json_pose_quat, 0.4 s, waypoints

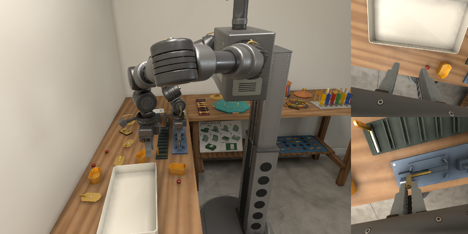R 333 -67 95, 0 0 -100, 0 -100 0, 9. L 441 340 284, 1 0 -100, 0 -100 0, 40. Base. Camera 318 1044 762, 3 -90 -43, -100 -1 -4
{"right": {"position": [0.333, -0.067, 0.095], "rotation": [0.000, 1.000, 0.002, 0.001], "gripper": 0.009}, "left": {"position": [0.441, 0.340, 0.284], "rotation": [0.000, 1.000, -0.001, 0.003], "gripper": 0.040}, "base": [0.000, 0.000, 0.000]}

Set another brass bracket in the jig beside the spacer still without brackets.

{"right": {"position": [0.330, -0.067, 0.092], "gripper": 0.000}}
